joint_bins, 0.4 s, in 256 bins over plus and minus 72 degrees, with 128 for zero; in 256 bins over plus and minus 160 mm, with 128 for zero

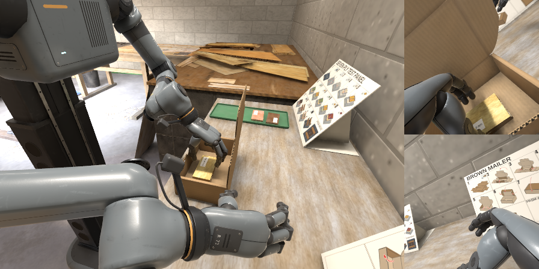R joints 11 60 -33 104 77 -13 50, 605 -208 154, 20 86 -47, 98 -22 0, 70, tips 17 4 124, 28 90 125, 6 90 125, -16 90 121. L joints 20 28 -65 110 -7 -79 74, 460 7 56, 1 0 -100, -100 1 -2, 60, tips 16 -5 123, 27 -82 125, 6 -82 125, -13 -42 57. Torso joints 735. Base. Camera 572 -460 454, -22 82 -53, 96 26 0

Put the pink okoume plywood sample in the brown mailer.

128 128 128 128 127 128 129 185 128 128 128 128 128 128 128 128 128 128 128 128 123 144 138 154 136 119 121 168 129 126 128 128 128 128 128 128 128 128 129 133 128 128 128 128
